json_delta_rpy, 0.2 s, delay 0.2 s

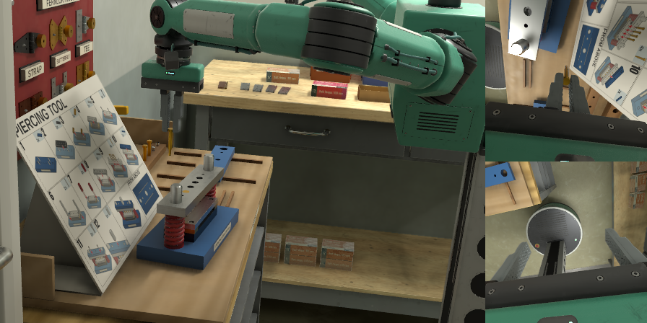R 409 -202 341, 0 1 -100, 0 -100 -1, 110. L 575 377 201, 0 0 -100, 100 3 0, 10. Base. Camera 253 1670 566, 13 -94 -31, -99 -16 6

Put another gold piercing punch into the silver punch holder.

{"right": {"position": {"x": -0.1, "y": 0.4, "z": 0.1}}, "left": {"position": {"x": -21.5, "y": 38.5, "z": 5.6}, "grip": 0.00}}
